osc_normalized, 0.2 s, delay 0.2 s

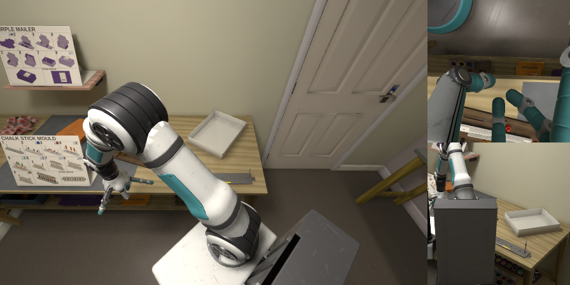R 536 170 177, 0 0 -100, 99 -11 0, 22, tips 0 -21 145, 112 -37 130, 11 14 145, -11 15 145, -112 -37 130. Base. Head -44 48. Camera -1 133 915, 48 -46 -74, -69 -72 0

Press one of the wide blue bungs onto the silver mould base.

[-0.001, -0.001, 0.003, 0.000, 0.000, 0.000, 0.63, 0.000, 0.000, 0.000, 0.006, -0.003, -0.009, 0.000, 0.000, 0.000, 0.000, 0.000, 0.000, 0.000, 0.000, 0.000, 0.000, 0.000, 0.000, 0.000, 0.000]
